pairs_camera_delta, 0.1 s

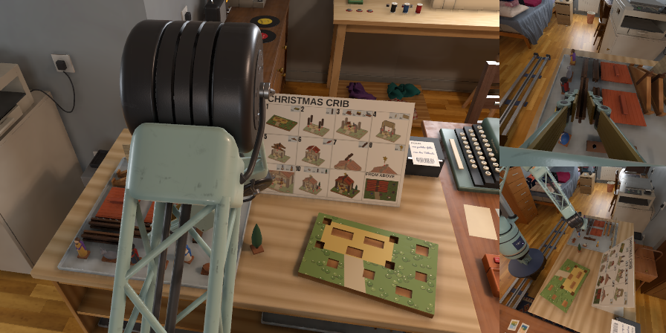R -236 165 1040, -69 46 57, 16 -66 73, 21. Base. Camera 888, -2 -74 -67

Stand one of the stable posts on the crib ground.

position x=+3 y=-29 z=-15 rotation rx=-0.7 ry=+1.3 rz=-1.5 grip=-21
